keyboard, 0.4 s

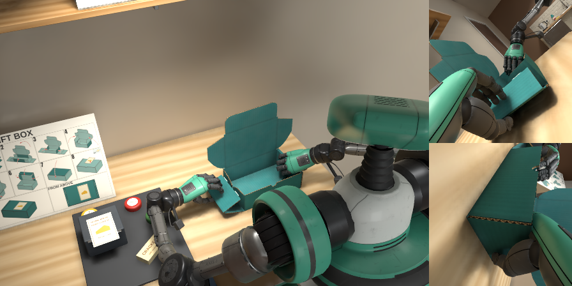R 221 1028 1159, -29 70 65, -91 0 -40, 4, tips 14 38 124, 20 57 123, 5 58 124, -12 58 121, -28 59 110. L -37 1009 1017, 57 70 43, -65 70 -29, 30, tips 15 -24 125, 21 -69 126, 4 -69 125, -12 -70 121, -28 -72 109. Base. Camera 1912, -2 61 79, 100 4 0

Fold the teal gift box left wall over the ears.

R> x4 L> d18 r31 w8
